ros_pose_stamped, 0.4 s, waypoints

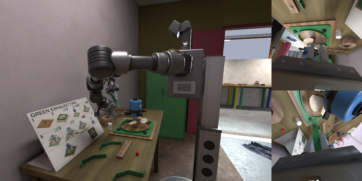R 565 40 238, -44 44 -79, -89 -11 44, 21. L 483 201 167, -20 -62 -76, 95 -30 0, 16. Base. Camera 51 950 459, 34 -93 -14, -94 -34 0
right_pose: {position: {x: 0.5649, y: 0.0404, z: 0.2380}, orientation: {x: -0.669, y: 0.667, z: 0.327, w: 0.000}}
right_gripper: {position: 0.0213}
left_pose: {position: {x: 0.4827, y: 0.2012, z: 0.1669}, orientation: {x: 0.757, y: 0.554, z: -0.279, w: 0.205}}
left_gripper: {position: 0.0159}
base: {forward: 0.0000, left: 0.0000, turn_left: 0.000}

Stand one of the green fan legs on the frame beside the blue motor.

right_pose: {position: {x: 0.5537, y: 0.0310, z: 0.2776}, orientation: {x: -0.778, y: 0.546, z: 0.311, w: 0.007}}
right_gripper: {position: 0.0000}
left_pose: {position: {x: 0.4782, y: 0.2279, z: 0.1324}, orientation: {x: 0.840, y: 0.433, z: -0.292, w: 0.149}}
base: {forward: -0.0001, left: 0.0000, turn_left: 0.000}
